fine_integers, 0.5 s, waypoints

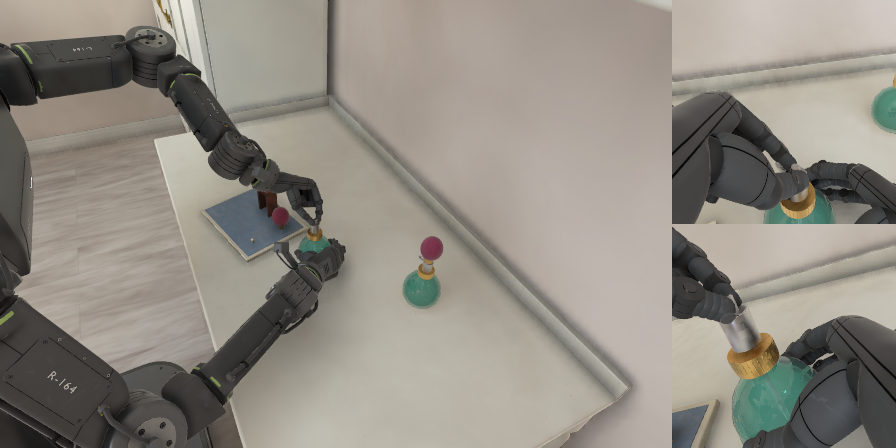R 563 -52 803, 9 88 -47, 100 -9 2, 64, tips 13 2 104, 17 77 106, 4 80 106, -10 77 103, -23 77 91. L 563 -46 883, 16 -55 -82, -98 -21 -4, 0, tips 16 -32 104, 13 -49 105, 5 -38 52, -8 -36 47, -18 -35 43. Base. Camera 302 -633 1446, 35 66 -67, 89 -45 2
56349,-5185,80318,-16371,-15205,-10049,6444,1266,156,10444,1744,7682,10556,380,8038,10558,-1032,7695,10250,-2275,7668,9109,56321,-4553,88298,20951,-17146,7007,0,1580,-3230,10413,1329,-4895,10489,532,-3789,5228,-813,-3577,4711,-1810,-3461,4265,0,0,0

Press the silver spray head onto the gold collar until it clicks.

56466,-5185,80159,-16424,-15102,-9908,4937,1441,4534,9448,1596,5139,10349,432,6713,10461,-821,6906,10261,-2269,7666,9110,56323,-4527,87494,20992,-17125,6905,0,1389,-4040,10104,1448,-4083,10212,529,-3790,5217,-823,-3549,4684,-1752,-3389,4316,-15,7,0
